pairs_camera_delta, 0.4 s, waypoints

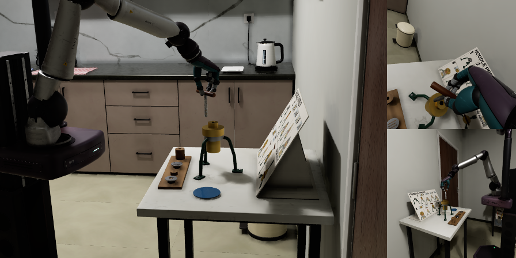R 42 -131 1689, 2 96 28, 84 -17 52, 11, tips 15 34 124, 23 60 125, 6 60 125, -10 42 56, -22 42 51. Base. Camera 630, -3 -96 -28

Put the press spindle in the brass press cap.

position x=+24 y=+13 z=-20 rotation rx=-0.1 ry=+6.4 rz=+1.8 grip=-11 thumb thumb_x=+2 thumb_y=+16 thumb_z=-6 index index_x=-1 index_y=-8 index_z=-3 middle middle_x=+0 middle_y=-8 middle_z=-3 ring ring_x=+0 ring_y=+0 ring_z=+0 little little_x=+1 little_y=-1 little_z=+1 | base forward=+0 left=+0 turn_left=+0.0
